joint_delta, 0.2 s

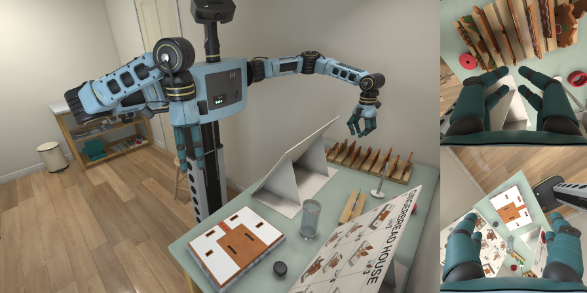R joints 110 81 -86 115 103 -110 -114, 384 -360 362, 0 0 -100, -86 50 0, 112, tips 19 -66 131, 19 66 131, -19 66 131, -19 -66 131. L joints 100 62 -114 77 -82 77 -4, 517 430 180, 0 0 -100, 96 -28 0, 14, tips 19 15 131, 19 -16 131, -19 -16 131, -19 16 131. Torso joints 811. Base. Camera 795 -590 606, -70 55 -45, 65 76 -8

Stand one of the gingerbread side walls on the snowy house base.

Rt500500500i500500500 L459499491453501457581501t500500500i500500500m500500500r500500500 B500500500
